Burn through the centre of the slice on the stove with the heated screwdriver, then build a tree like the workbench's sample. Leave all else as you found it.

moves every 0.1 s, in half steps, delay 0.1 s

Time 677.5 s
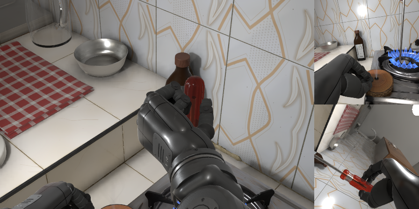C537 R515590367542503590410499543017t516530624i524563625m506563625r490543556l478541551e508599237 L478651364563576514474538411000t514458623i522449626m504450625r487449622l472447609e365624314

hold
hold
Lt501497499
hold
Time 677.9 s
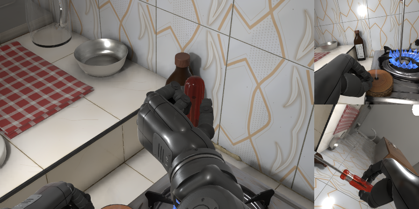C537 R515590367542503590410499543017t516530624i524563625m506563625r490543556l478541551e508599237 L478651364563576514474538411000t514458624i522449626m504450625r487449622l472447609e365624314

hold
hold
hold
hold
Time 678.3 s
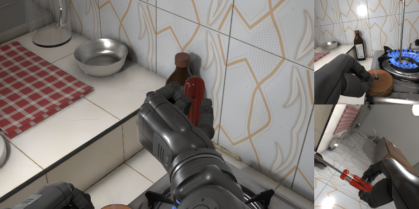C537 R515590367542503590410499543017t516530624i524563625m506563625r490543556l478541551e508599237 L478651364563576514474538411000t514458624i522449626m504450625r487449622l472447609e365624314

hold
hold
hold
hold
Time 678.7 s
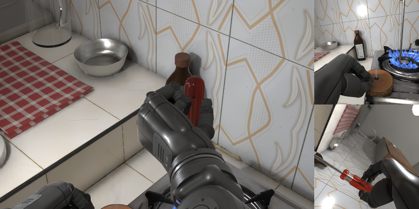C537 R515590367542503590410499543017t516530624i524563625m506563625r490543556l478541551e508599237 L478651364563576514474538411000t514458624i522449626m504450625r487449622l472447609e365624314

hold
hold
hold
hold
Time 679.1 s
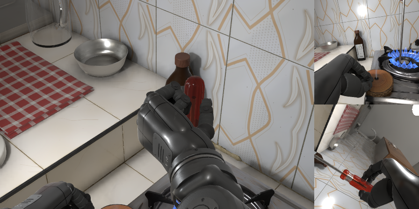C537 R515590367542503590410499543017t516530624i524563625m506563625r490543556l478541551e508599237 L478651364563576514474538411000t514458624i522449626m504450625r487449622l472447609e365624314

hold
hold
hold
hold
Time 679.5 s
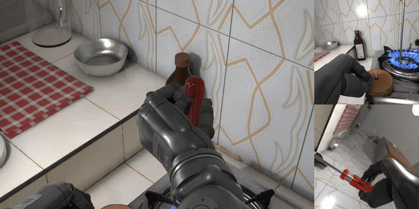C537 R515590367542503590410499543017t516530624i524563625m506563625r490543556l478541551e508599237 L478651364563576514474538411000t514458624i522449626m504450625r487449622l472447609e365624314

hold
hold
hold
hold
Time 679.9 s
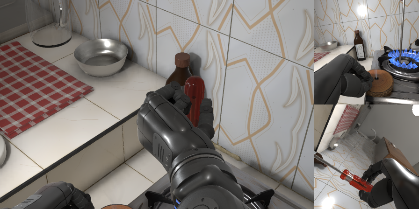C537 R515590367542503590410499543017t516530624i524563625m506563625r490543556l478541551e508599237 L478651364563576514474538411000t514458624i522449626m504450625r487449622l472447609e365624314

hold
hold
Lt500498499
hold
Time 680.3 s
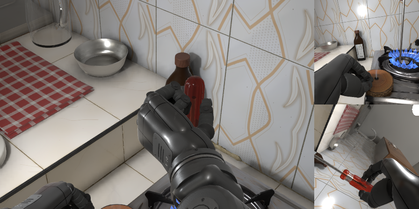C537 R515590367542503590410499543017t516530624i524563625m506563625r490543556l478541551e508599237 L478651364563576514474538411000t514458624i522449626m504450625r487449622l472447609e365624314

hold
hold
hold
hold
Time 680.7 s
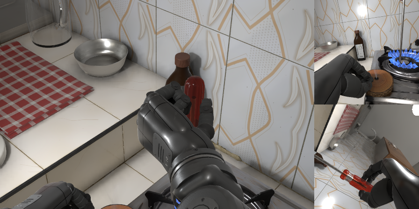C537 R515590367542503590410499543017t516530624i524563625m506563625r490543556l478541551e508599237 L478651364563576514474538411000t514458623i522449626m504450625r487449622l472447609e365624314

hold
Lt501497499
hold
hold
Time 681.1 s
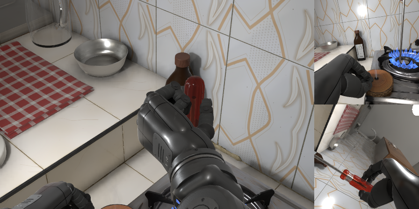C537 R515590367542503590410499543017t516530624i524563625m506563625r490543556l478541551e508599237 L478651364563576514474538411000t514458623i522449626m504450625r487449622l472447609e365624314

hold
hold
hold
hold
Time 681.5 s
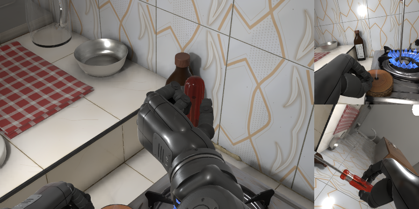C537 R515590367542503590410499543017t516530624i524563625m506563625r490543556l478541551e508599237 L478651364563576514474538411000t514458623i522449626m504450625r487449622l472447609e365624314

Rt501525491m499489496
hold
hold
hold
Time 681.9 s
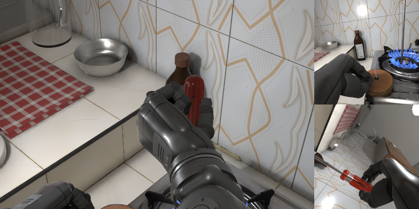C537 R515590367542503590410499543017t515531624i524563625m506563625r490543556l478541551e508599237 L478651364563576514474538411000t514458623i522449626m504450625r487449622l472447609e365624314

hold
hold
hold
hold
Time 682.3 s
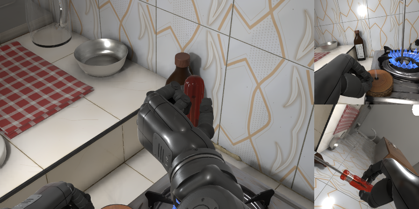C537 R515590367542503590410499543017t515531624i524563625m506563625r490543556l478541551e508599237 L478651364563576514474538411000t514458623i522449626m504450625r487449622l472447609e365624314

hold
hold
hold
hold
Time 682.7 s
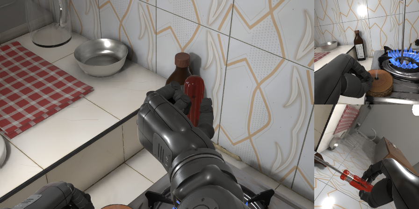C537 R515590367542503590410499543017t515531624i524563625m506563625r490543556l478541551e508599237 L478651364563576514474538411000t514458623i522449626m504450625r487449622l472447609e365624314

hold
hold
hold
hold
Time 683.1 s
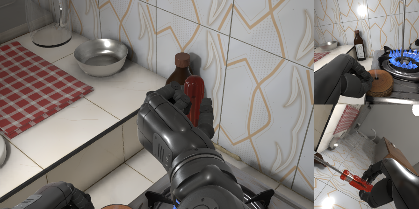C537 R515590367542503590410499543017t515531624i524563625m506563625r490543556l478541551e508599237 L478651364563576514474538411000t514458623i522449626m504450625r487449622l472447609e365624314

hold
hold
hold
hold
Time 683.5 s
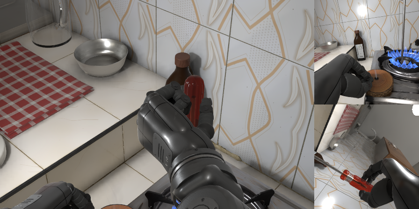C537 R515590367542503590410499543017t515531624i524563625m506563625r490543556l478541551e508599237 L478651364563576514474538411000t514458623i522449626m504450625r487449622l472447609e365624314

hold
hold
hold
hold
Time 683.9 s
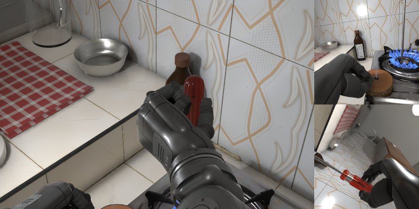C537 R515590367542503590410499543017t515531624i524563625m506563625r490543556l478541551e508599237 L478651364563576514474538411000t514458623i522449626m504450625r487449622l472447609e365624314

hold
hold
hold
hold
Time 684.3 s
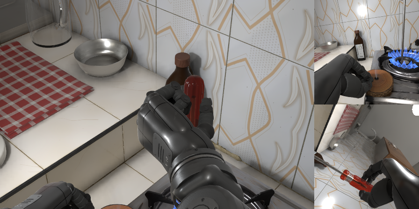C537 R515590367542503590410499543017t515531624i524563625m506563625r490543556l478541551e508599237 L478651364563576514474538411000t514458623i522449626m504450625r487449622l472447609e365624314

hold
hold
R489480495500498500500
R472464496502494500500
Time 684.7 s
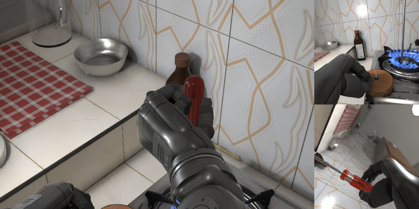C537 R515590367542503591409499542017t515531624i524563625m506563625r490543556l478541551e508599237 L478651364563576514474538411000t514458623i522449626m504450625r487449622l472447609e365624314

R454462493502488500500
R438474492501480502500t503525491m500487495
R428484491501474502500
R422494492502470500500
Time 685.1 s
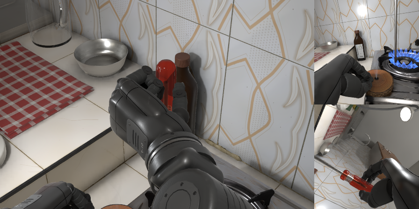C537 R504584366532502595405497532017t515531624i524563625m507563625r490543556l478541551e508597237 L478651364563576514474538411000t514458623i522449626m504450625r487449622l472447609e365624314

R428504491502472500500
R438508494502478500500
R458512494502488500500
R472514496500494500500
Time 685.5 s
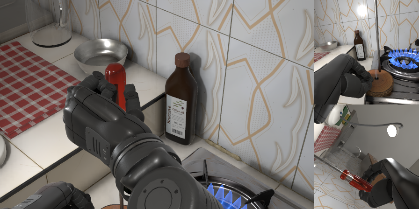C537 R489585365515501599401497515017t516531624i524563625m507563626r490543556l478541551e505600239 L478651364563576514474538411000t514458623i522449626m504450625r487449622l472447609e365624314

R489510495
hold
hold
hold
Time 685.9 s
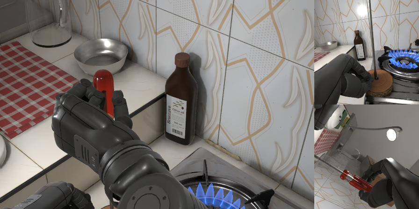C537 R487587365514501599401497514017t516531624i524563625m507563626r490543556l478541551e504602240 L478651364563576514474538411000t514458623i522449626m504450625r487449622l472447609e365624314

hold
hold
R502496499
hold
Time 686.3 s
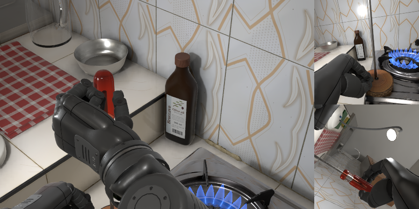C537 R487587365514502599401497514017t516531624i524563625m507563626r490543556l478541551e504602240 L478651364563576514474538411000t514458623i522449626m504450625r487449622l472447609e365624314

hold
hold
R503500497
R503502497
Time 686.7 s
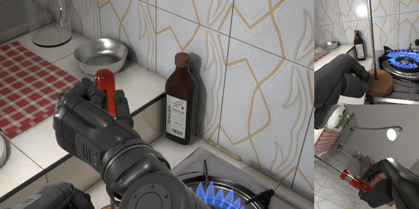C537 R487587365514501599401497514017t516531624i524563625m507563626r490543556l478541551e504602240 L478651364563576514474538411000t514458623i522449626m504450625r487449622l472447609e365624314

R503508497
R501510496
R501510496
R501508496
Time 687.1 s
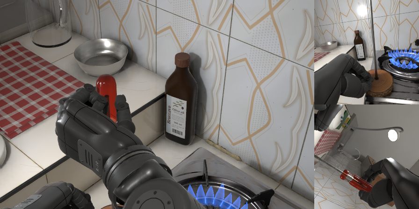C537 R487589365514502599401497514017t516531624i524563625m507563626r490543556l478541551e504603240 L478651364563576514474538411000t514458623i522449626m504450625r487449622l472447609e365624314

hold
hold
hold
R500498500
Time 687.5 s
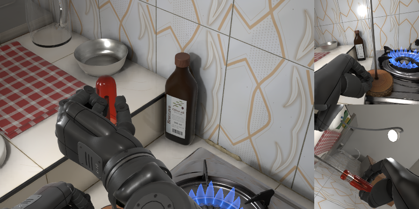C537 R487589365514501599401497514017t515531624i524563625m507563626r490543556l478541551e504604240 L478651364563576514474538411000t514458623i522449626m504450625r487449622l472447609e365624314

R500492498
R500488498
R503486497
hold
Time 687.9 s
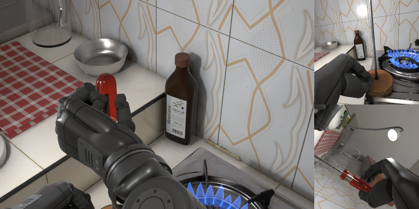C537 R487588366514502599401497514017t516530624i524563625m507563626r490543556l478541551e504603240 L478651364563576514474538411000t514458623i522449626m504450625r487449622l472447609e365624314

R501494496
hold
hold
hold
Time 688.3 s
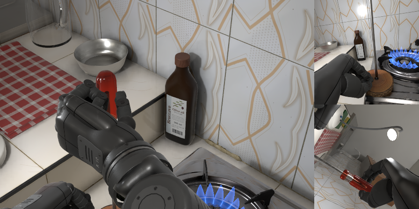C537 R487588365514502599401497514017t516531624i524563625m507563626r490543556l478541551e504602240 L478651364563576514474538411000t514458623i522449626m504450625r487449622l472447609e365624314

R499500498
R499502498
R499504498
R500506498
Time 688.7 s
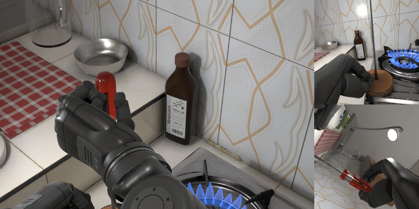C537 R487588366514502599401497514017t516530624i524563625m507563626r490543556l478541551e504603240 L478651364563576514474538411000t514458623i522449626m504450625r487449622l472447609e365624314

R500508498
R501508496
R501506496
Rt504525491m499487494
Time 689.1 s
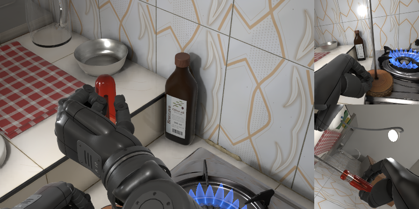C537 R487589366514501599401497514017t515531624i524563625m507563626r490543556l478541551e503604240 L478651364563576514474538411000t514458623i522449626m504450625r487449622l472447609e365624314

hold
hold
R500498498
R500492498
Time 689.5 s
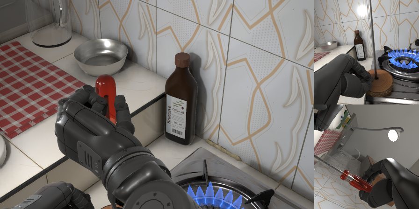C537 R487589366514501599401497514017t515530624i524563625m507563625r490543556l478541551e503604240 L478651364563576514474538411000t514458623i522449626m504450625r487449622l472447609e365624314

R500488498
R501486496
hold
hold
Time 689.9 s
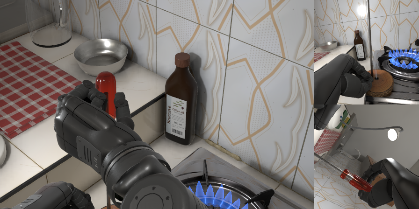C537 R487588366514502599401497514017t517530624i524563625m507562625r490543556l478541551e503602240 L478651364563576514474538411000t514458623i522449626m504450625r487449622l472447609e365624314

hold
R499494496499500498500
R497490493496500493500
hold
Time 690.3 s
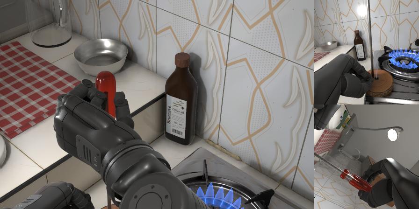C537 R487587365514502599401499514017t517530624i524563625m507562625r490543556l478541551e504602240 L478651364563576514474538411000t514458623i522449626m504450625r487449622l472447609e365624314

hold
hold
R499498498
hold
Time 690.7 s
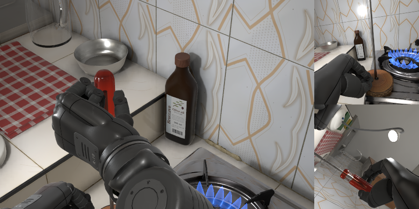C537 R487587365514503599401501514017t517530624i524563625m507562625r490543556l478541551e504600240 L478651364563576514474538411000t514458623i522449626m504450625r487449622l472447609e365624314

hold
hold
R499498496
hold
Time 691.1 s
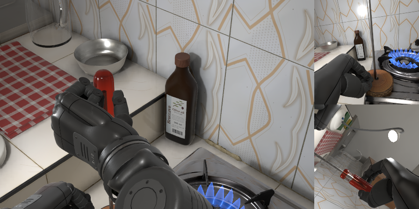C537 R487587365514503599401501514017t517530624i524563625m507562625r490543556l478541551e504600240 L478651364563576514474538411000t514458623i522449626m504450625r487449622l472447609e365624314

Rt501526491i498489497
hold
hold
R506500499
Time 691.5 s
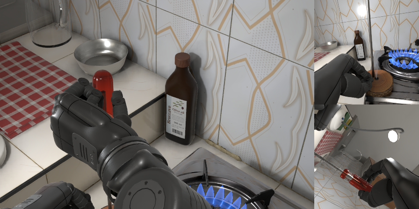C537 R486587365514503599401501514017t517531624i524563626m507563625r490543556l478541551e505600240 L478651364563576514474538411000t514458623i522449626m504450625r487449622l472447609e365624314

R510502500
R506506499 Li499503499
R503508497
R501510496
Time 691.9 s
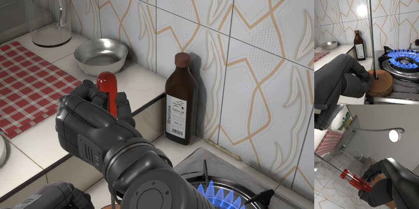C537 R488588366514503599401501514017t517531624i524563626m507563625r490543556l478541551e504601240 L478651364563576514474538411000t514458623i521449626m504450625r487449622l472447609e365624314

R503508497
hold
hold
hold
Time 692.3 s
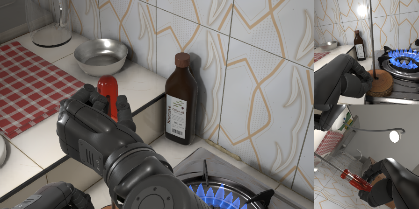C537 R488589365514503599401500514017t516531624i524563626m507563625r490543556l478541551e504602240 L478651364563576514474538411000t514458623i521449626m504450625r487449622l472447609e365624314

R500498498 Li500503499
R500492498
R500488498
R501484496
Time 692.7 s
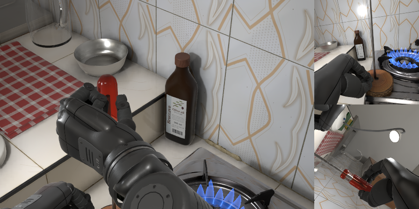C537 R488589366514503599401501514017t516531624i524563626m507563625r490543556l478541551e504601240 L478651364563576514474538411000t514458623i522449626m504450625r487449622l472447609e365624314

R501488496
hold
Rt500525490m499488495
hold
